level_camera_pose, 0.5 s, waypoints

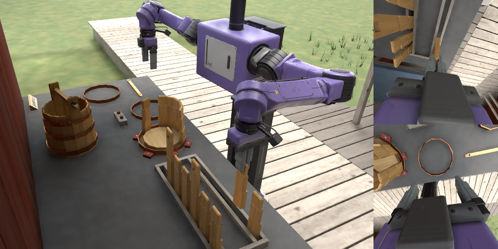R -162 542 1416, 0 100 0, -43 0 90, 94. L 165 576 725, 0 100 0, 87 0 50, 8. Base. Camera 1595, 1 52 85, 100 -1 0
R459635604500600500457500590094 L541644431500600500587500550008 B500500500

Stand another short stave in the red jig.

R460636604 L522644455500600500547500589000
